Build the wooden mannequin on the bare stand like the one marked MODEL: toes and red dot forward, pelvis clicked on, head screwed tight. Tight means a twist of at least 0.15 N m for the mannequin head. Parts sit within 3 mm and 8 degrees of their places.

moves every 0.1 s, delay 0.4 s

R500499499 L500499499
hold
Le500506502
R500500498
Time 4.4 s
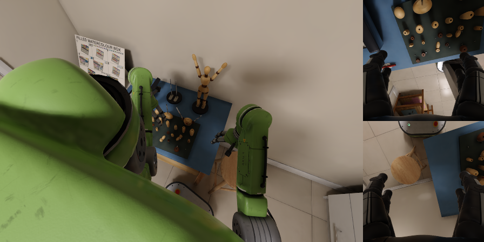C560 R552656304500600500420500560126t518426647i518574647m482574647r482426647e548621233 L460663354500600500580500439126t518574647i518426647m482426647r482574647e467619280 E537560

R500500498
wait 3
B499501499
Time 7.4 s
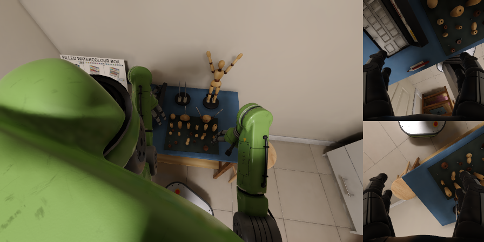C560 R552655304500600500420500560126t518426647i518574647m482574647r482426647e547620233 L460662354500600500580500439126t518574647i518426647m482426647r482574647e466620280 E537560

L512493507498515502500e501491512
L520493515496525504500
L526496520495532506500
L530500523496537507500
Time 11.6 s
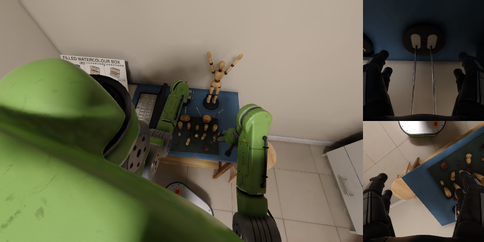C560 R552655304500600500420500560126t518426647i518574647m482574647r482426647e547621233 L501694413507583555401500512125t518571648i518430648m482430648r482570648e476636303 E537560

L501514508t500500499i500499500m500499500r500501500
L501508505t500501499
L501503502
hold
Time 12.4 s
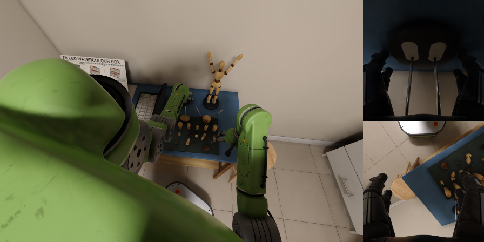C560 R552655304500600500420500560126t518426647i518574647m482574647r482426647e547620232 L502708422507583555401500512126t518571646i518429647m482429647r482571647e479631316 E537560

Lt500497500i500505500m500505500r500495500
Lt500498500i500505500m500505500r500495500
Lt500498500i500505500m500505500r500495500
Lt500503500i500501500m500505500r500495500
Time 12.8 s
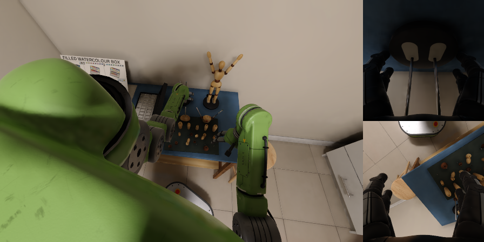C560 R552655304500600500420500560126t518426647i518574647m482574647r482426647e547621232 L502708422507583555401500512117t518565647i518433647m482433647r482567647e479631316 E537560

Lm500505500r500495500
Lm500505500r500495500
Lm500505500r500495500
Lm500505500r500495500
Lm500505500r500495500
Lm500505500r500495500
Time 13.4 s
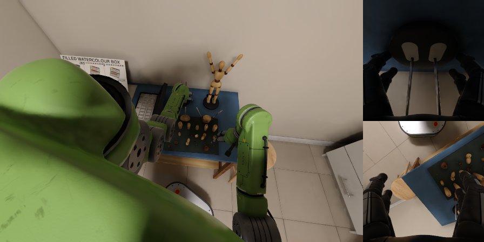C560 R552655304500600500420500560126t518426647i518574647m482574647r482426647e547620232 L502708422507583555401500512116t518567646i518435646m482440647r482560647e479631316 E537560

Lm500505500r500495500
Lm500505500r500495500
Lm500505500r500495500
Lm500505500r500495500
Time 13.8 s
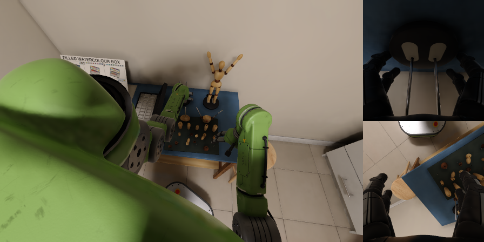C560 R552655304500600500420500560126t518426647i518574647m482574647r482426647e547621232 L502708422507583555401500512117t518568646i518435646m482446646r482554646e479631316 E537560

Lm500505500r500495500
Lm500505500r500495500
Lm500505500r500495500
Lm500505500r500495500
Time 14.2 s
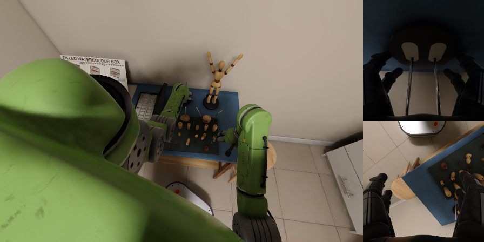C560 R552655304500600500420500560126t518426647i518574647m482574647r482426647e547620232 L502708422507583555401500512117t518568647i518435646m482451646r482549646e479631316 E537560

Lm500505500r500495500
Lm500505500r500495500
Lm500505500r500495500
Lm500505500r500495500
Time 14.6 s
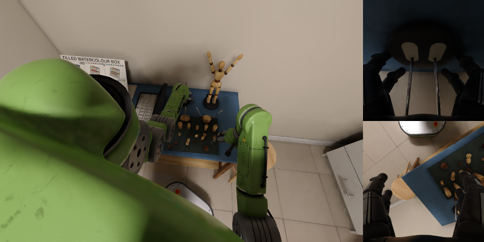C560 R552655304500600500420500560126t518426647i518574647m482574647r482426647e547620232 L502708422507583555401500512117t518568647i518435646m482457646r482543646e479631316 E537560

Lm500505500r500495500
Lm500505500r500495500
Lm500505500r500495500
Lm500505500r500495500
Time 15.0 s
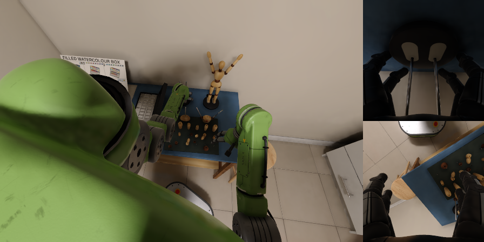C560 R552655304500600500420500560126t518426647i518574647m482574647r482426647e547620232 L502708422507583555401500512117t518568647i518435646m482462646r482538646e479631316 E537560

Lm500505500r500495500
Lm500505500r500495500
Lm500505500r500495500
Lm500505500r500495500
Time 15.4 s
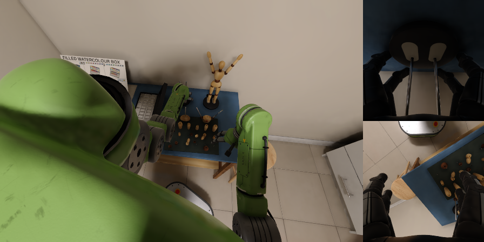C560 R552655304500600500420500560126t518426647i518574647m482574647r482426647e547620232 L502708422507583555401500512117t518568646i518435646m482468646r482532646e479631316 E537560

Lm500505500r500495500
Lm500505500r500495500
Lm500505500r500495500
Lm500505500r500495500
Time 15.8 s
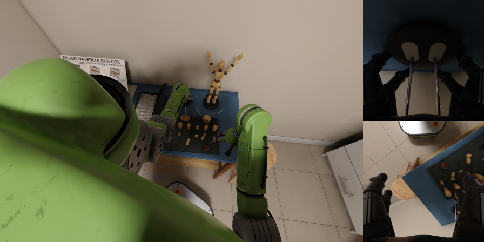C560 R552655304500600500420500560126t518426647i518574647m482574647r482426647e547620232 L502708422507583555401500512117t518568646i518435646m482473646r482527646e479631316 E537560

Lm500505500r500495500
Lm500505500r500495500
Lm500505500r500495500
Lm500505500r500495500
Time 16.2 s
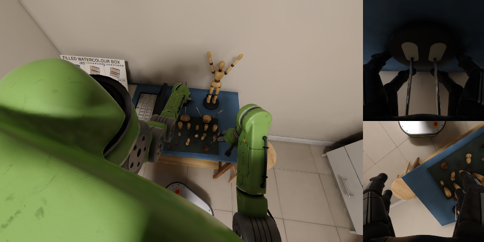C560 R552655304500600500420500560126t518426647i518574647m482574647r482426647e547620232 L502708422507583555401500512117t518568646i518435646m482479646r482521646e479631316 E537560

Lm500505500r500495500
Lm500505500r500495500
Lm500505500r500495500
Lm500505500r500495500
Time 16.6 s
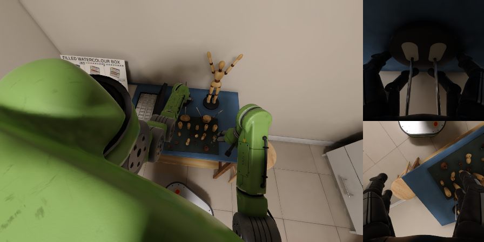C560 R552655304500600500420500560126t518426647i518574647m482574647r482426647e547620232 L502708422507583555401500512117t518568646i518435646m482485647r482515647e479631316 E537560

Lm500505500r500495500
Lt500487501i500510502m500507497r500493497
Lt500468500i500531502m500523487r500477487
Lt500457497i500551498m500535474r500465474
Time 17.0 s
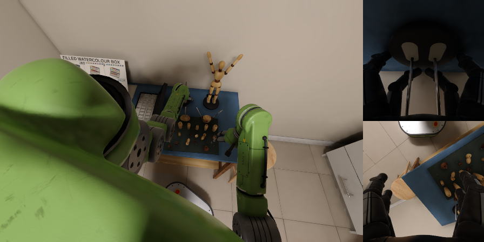C560 R552655304500600500420500560126t518426647i518574647m482574647r482426647e547620232 L502708422507583555401500512117t518568646i518435646m482490647r482510647e479631316 E537560

Lt500455495i500559493m500538469r500462469
Lt500457496i500560494m500538471r500462471
Lt500458496m500537471r500463471
Li500558494
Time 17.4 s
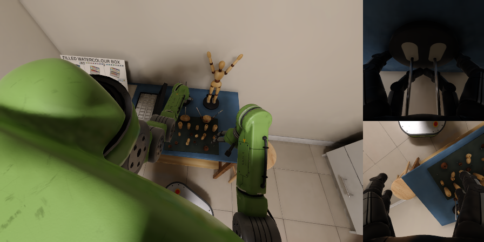C560 R552655304500600500420500560126t518426647i518574647m482574647r482426647e547620232 L502708422506583555401500512110t518562647i518436646m482494646r482506646e479631316 E537560

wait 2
R513500497500504500500 L502489499
R528500494500509500500e506494497 L502480499e501501498
R544499490500514500500e509490494 L502472500e499503494
R552498486501516500500e510488494 L502466500e499503494
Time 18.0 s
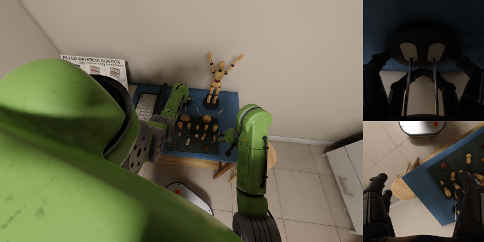C560 R552655304500600500420500560126t518426647i518574647m482574647r482426647e548620232 L502708422507583555401500513108t519560646i518436646m482495645r482505645e479631316 E537560

R555499482501518500500e510488494 L503460494e499503492
R555499479500518499500e511490495 L506456490e500502489
R554499475500519499500 L512451484
R553500472500519499500 L516449478
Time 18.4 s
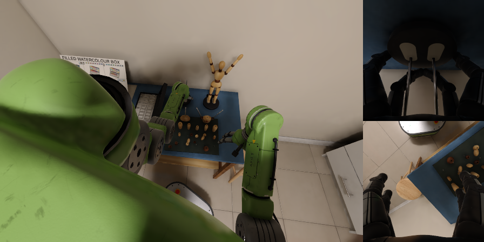C561 R562656302500600499428500569126t518426647i518574647m482574647r482426647e549619230 L502705420506583555401500513108t519560646i518435646m482495645r482505645e479632313 E537560

R551500469500519499500 L518445474
R549499466500518499500 L519447471
R546499463500518499500 L520448469
R541499463500517499500 L521450467
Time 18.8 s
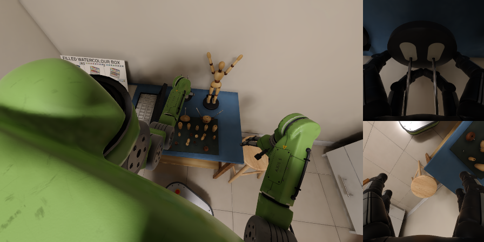C560 R584656295499600500447500585126t518426647i518574647m482574647r482426647e554616228 L504690417507583555401499512108t519560646i518435646m482495645r482505645e478634308 E537560

R531500469499513499500 L522453465
R521500477499509499500 L522457463
R510500487499505499500 L524460461
L525463459
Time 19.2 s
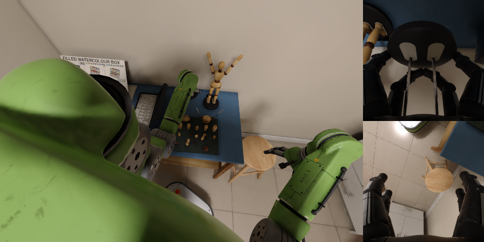C560 R604656282499600501471499596126t518426647i518574647m482574647r482426647e557616225 L511671406506583556401499512108t519559646i518435646m482495645r482505645e479635301 E537560

L527469455
R499499499 L528476453i501558494
L530485452i501558494
L532494452i501558494
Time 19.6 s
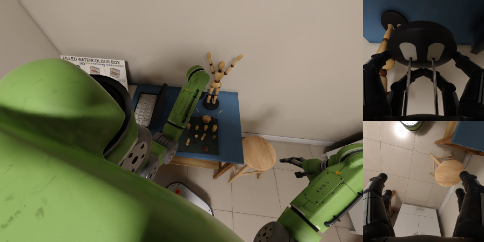C560 R614656273500600500486500599126t518426647i518574647m482574647r482426647e559616224 L520654392506583556401499512108t519559646i518435646m482495645r482505645e481635296 E537560

L533505453i501558494
L533515456i501558494
L532524461i502558494
L532529465i502558494
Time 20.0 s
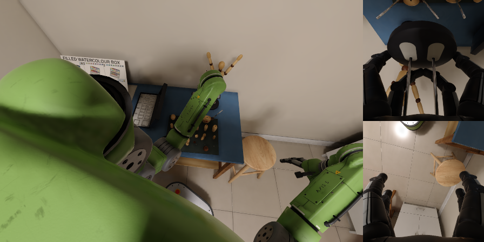C560 R614656273500600499486501599126t518426647i518574647m482574647r482426647e559616224 L532646374506583556401499512108t519559646i518435646m482495645r482505645e483634289 E537560

L532534469i502558494
Re500497500 L532536473500500499500i502558494
L531539476i502558495
L531539479i502558494
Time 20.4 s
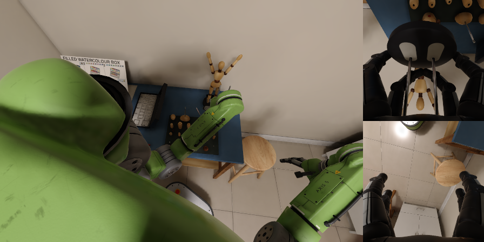C560 R614656273500600499486501599126t518426647i518574647m482574647r482426647e559616224 L545652357506583556401499512108t519559646i518435646m482495645r482505645e484635283 E537560

L531541482i502558495
L531541484i502558495
L530543487i502558495
L527542490i502558495
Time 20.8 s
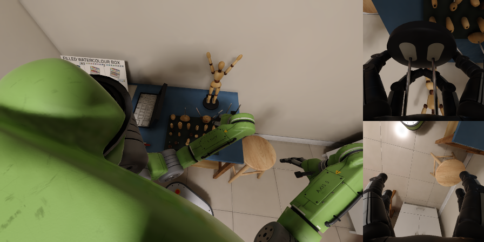C560 R614657273500600499486501599126t518426647i518574647m482574647r482426647e559616224 L559669346506582556401499511108t519559646i518435646m482495645r482505645e486637280 E537560

L518538493i502558495
L509531496i502558495
L502524498i502559495
L499516499i503559495
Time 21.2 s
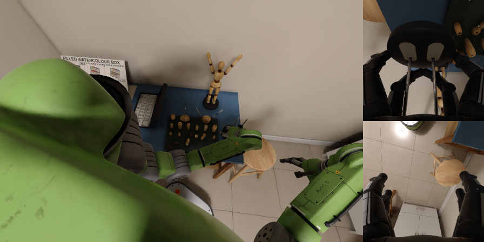C560 R614656273500600500486500599126t518426647i518574647m482574647r482426647e559616224 L571688340505582557401499511108t519559646i518434646m482495645r482505645e494636281 E537560

L499510499i503558495
L499507500i503558495
L499505499i503558495
L499502499i503558495
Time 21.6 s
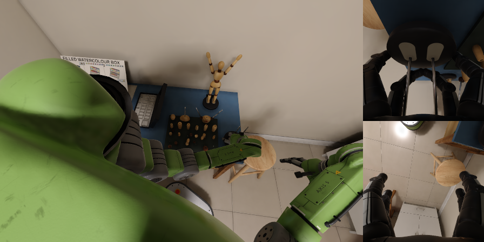C560 R614657273500600500486500599126t518426647i518574647m482574647r482426647e558616224 L577703338506582556401499511108t519559646i518434646m482495645r482505645e500635282 E537560

L499500499i503558495
Li503558495
Li503558495
Li503558495
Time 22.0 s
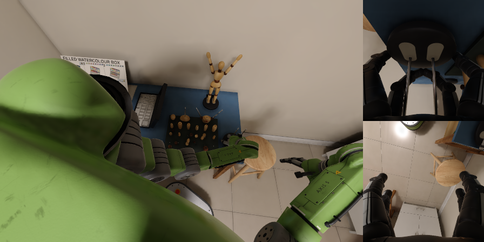C560 R614656273500600500486500599126t518426647i518574647m482574647r482426647e559616224 L577708338506582556401499512108t519559646i518434646m482495645r482505645e501635282 E537560

Li503558495
Li503558495
R498498499 Li503558495
R497498499 Li503558495
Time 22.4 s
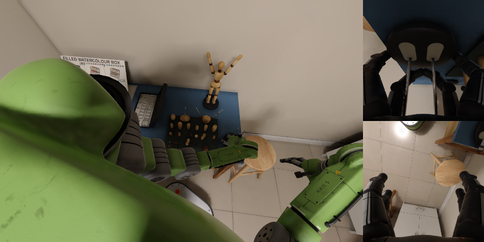C560 R614657273500600500486500599126t518426647i518574647m482574647r482426647e559616224 L577709339506582556401500512108t519558646i518434646m482495645r482505645e502635282 E537560

Li504558495
Li504558495
Li504558495
Li504558495
L499496499i504558495
Li504558495
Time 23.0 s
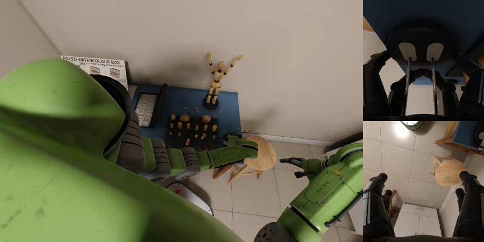C560 R614656273500600500486500599126t518426647i518574647m482574647r482426647e558615224 L577709339506583556401500512108t519558646i518434646m482495645r482505645e502635282 E537560

Li504558495
Li504558495
Li504558495
Li504558495
hold
Lm500536471r500464471
L499499499t499472500i500542501m500526482r500474482
L498500500t500492501i500512502m500506496r500494496
L498500500t500501500i500499500m500496500r500504500
Lt500501500i500499500m500495500r500505500
L499501499t500502500i500499501m500495501r500505501
Lt500502500i500499501
Lt500504500i500495501m500491501r500509501
Lt500506500i500495500m500480501r500520501
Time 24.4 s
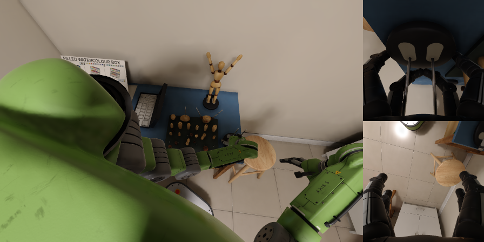C560 R614656274500600500486500599126t518426647i518574647m482574647r482426647e559616224 L577709339507582556401500512111t519559646i518432646m482494644r482506644e502635283 E537560

Lt499509500m500470501r500530501
Lt499509501m500464501r500536501
L499499500m500463500r500537500
Lt500503501m500467500r500533500
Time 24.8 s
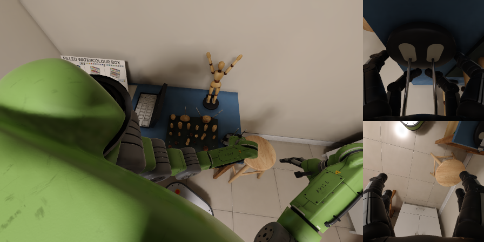C560 R614656274500600500486500599126t518426647i518574647m482574647r482426647e559616224 L577709339506583556401500512117t519563646i518429646m482488645r482512645e502635283 E537560

Lt500501500m500478499r500522499
hold
Lm500497500r500503500
hold
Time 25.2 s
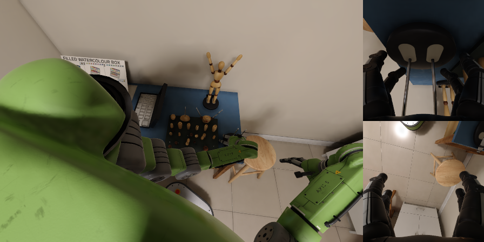C560 R614656274500600500486500599126t518426647i518574647m482574647r482426647e559616225 L577709339507583556401500512126t518573646i518426646m482451647r482549647e502635283 E537560

hold
Lm500501500r500499500
Lt500499500
hold
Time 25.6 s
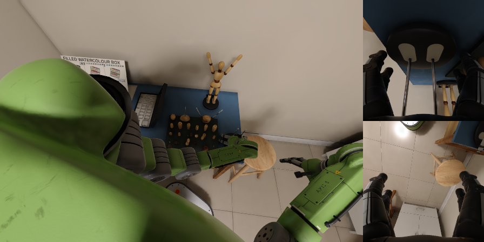C560 R614656274500600500486500599126t518426647i518574647m482574647r482426647e559616224 L577709339506583556401500512126t518574646i518426646m482430647r482570647e502635283 E537560

hold
Lt500498500
Lt500497500
Lt500497500
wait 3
Li500502500
L498500500i500503500
Li500504500
hold
hold
L498492495
L497484489
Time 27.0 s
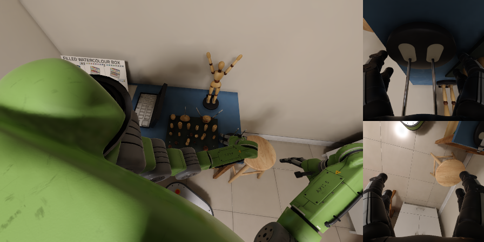C560 R614656274500600500486500599126t518426647i518574647m482574647r482426647e559616224 L577709339507583556401500512126t518570646i518428646m482431647r482569647e502635283 E537560

L497474483
L497469479
L497467478
L496470480
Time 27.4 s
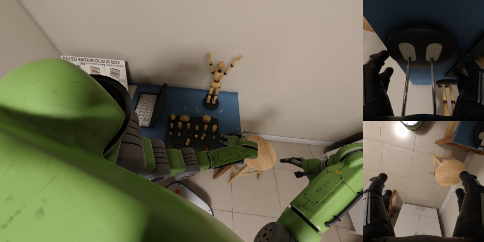C560 R614656273500600500486500599126t518426647i518574647m482574647r482426647e559616224 L577708338507583556401500512124t518570646i518430646m482431647r482569647e501635282 E537560

L497476485
L498484490
L499491495
hold
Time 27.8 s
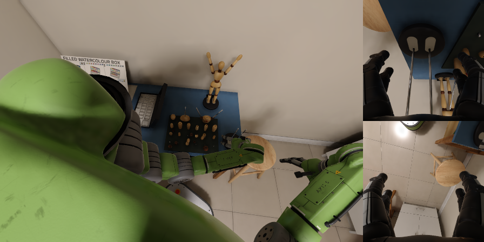C560 R614656274500600500486500599126t518426647i518574647m482574647r482426647e559616225 L576696329507583556401500512124t518570646i518430646m482431647r482570647e497637279 E537560

hold
hold
L496493488
L492485476500499500500
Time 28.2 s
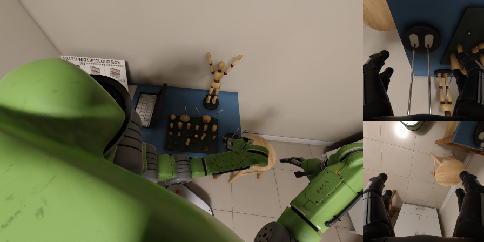C560 R614656274500600500486500599126t518426647i518574647m482574647r482426647e559616225 L575690326507583556401500512124t518570646i518430646m482431647r482570647e495636277 E537560

L487476466499494500500
L481470463499489500500
L472466470499485501500
L463465484498483502500
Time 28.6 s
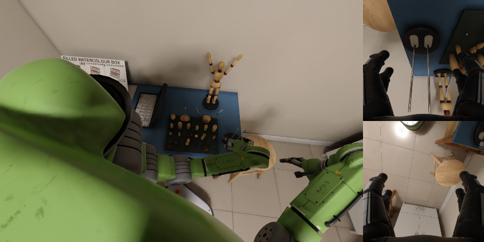C560 R614656274500600500486500599126t518426647i518574647m482574647r482426647e559616224 L574688323507583556401500512124t518570646i518430646m482431647r482570647e494636277 E537560

L457468504498482502500
L455473520498482502500
L454479531498482503500
L456483536498482503500
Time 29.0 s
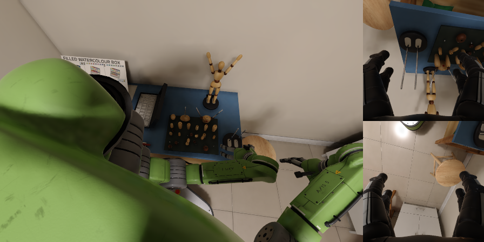C560 R614656274500600500486500599126t518426647i518574647m482574647r482426647e559616225 L566676310498583555400500497124t518570646i518430646m482430647r482570647e491636273 E537560

L457486539498482503500
L458488540499482503500
L458489541499482503500
L458491542500482503500
